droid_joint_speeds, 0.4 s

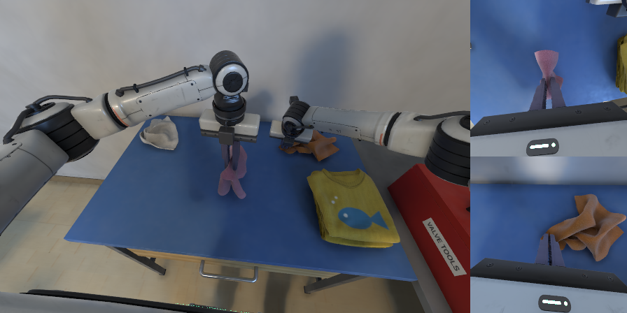R joints 84 16 -109 62 -113 56 70, 679 -141 803, 46 -9 -88, -18 -98 0, 4. L joints 78 18 -74 90 78 -101 64, 468 51 916, 0 0 -100, -10 -100 0, 11. Torso joints 351. Base. Head 6 49. Camera 147 8 1317, 66 7 -75, 10 -99 0

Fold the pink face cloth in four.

[-0.04, -0.40, 0.03, -0.24, -0.01, 0.17, 0.21, 0.95, 0.10, 0.37, -0.01, 0.38, 0.18, -0.03, 0.13, 0.95, -0.002, 0.000, 0.000, 0.000, 0.00, 0.00]
